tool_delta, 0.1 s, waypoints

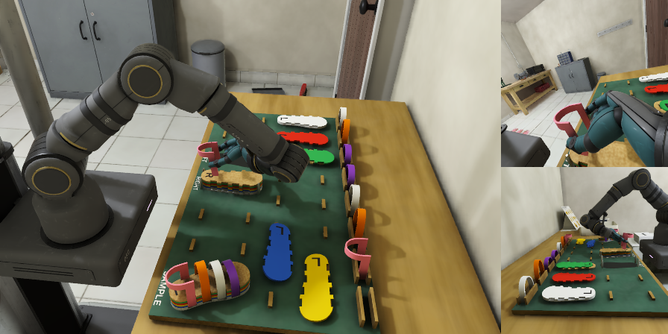R -76 553 759, -88 46 10, 12 1 99, 27, tips 12 12 105, 13 66 106, 5 36 61. Base. Camera 650, 1 61 79, 100 -1 0

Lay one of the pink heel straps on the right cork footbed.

R493492500501511499496t500502500i500498500m500500500 B500499500
